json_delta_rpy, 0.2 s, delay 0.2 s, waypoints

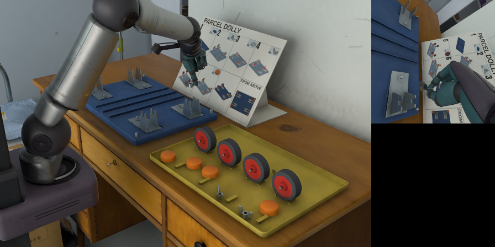R 610 117 128, 23 -11 -97, 53 85 3, 0, tips 16 40 124, 17 54 125, 7 45 62, -10 43 56, -22 42 51. Base. Camera -258 -977 661, 54 71 -44, 80 -60 0

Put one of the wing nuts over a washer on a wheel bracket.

{"arm": {"position": {"x": -5.0, "y": 120.8, "z": -1.2}, "rotation": {"roll": 0.9, "pitch": 0.0, "yaw": 18.0}, "thumb": {"thumb_x": 1.5, "thumb_y": 7.9, "thumb_z": -2.8}, "index": {"index_x": 1.1, "index_y": -7.9, "index_z": -3.0}, "middle": {"middle_x": 0.0, "middle_y": -0.5, "middle_z": 0.3}, "ring": {"ring_x": -0.2, "ring_y": 0.3, "ring_z": 0.0}, "little": {"little_x": 0.7, "little_y": -0.8, "little_z": 0.6}}, "base": {"forward": -0.3, "left": 0.2, "turn_left": 0.0}}
